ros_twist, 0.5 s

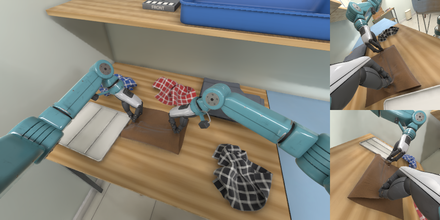R 494 16 824, -18 3 -98, 37 93 -4, 0, tips 14 42 125, 20 49 125, 5 50 126. L 524 202 826, -18 3 -98, -5 100 4, 0, tips 14 -47 123, 23 -49 125, 4 -44 124. Base. Head 9 49. Camera 160 12 1323, 65 10 -75, 15 -99 0

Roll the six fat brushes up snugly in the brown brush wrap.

right_twist: {linear: {x: 0.004, y: -0.001, z: -0.002}, angular: {x: 0.00, y: 0.02, z: 0.00}}
right_gripper: {position: 0.000}
right_thumb: {thumb_x: 0.000, thumb_y: 0.000, thumb_z: 0.000}
right_index: {index_x: 0.000, index_y: 0.000, index_z: 0.000}
right_middle: {middle_x: 0.000, middle_y: 0.000, middle_z: 0.000}
left_twist: {linear: {x: 0.008, y: 0.003, z: -0.003}, angular: {x: 0.01, y: 0.03, z: 0.00}}
left_gripper: {position: 0.000}
left_thumb: {thumb_x: -0.003, thumb_y: 0.037, thumb_z: 0.016}
left_index: {index_x: 0.003, index_y: -0.026, index_z: 0.010}
left_middle: {middle_x: -0.001, middle_y: -0.020, middle_z: 0.006}
cmd_vel: {linear: {x: 0.000, y: 0.000}, angular: {z: 0.000}}
head: {pan: 0.00, tilt: 0.00}
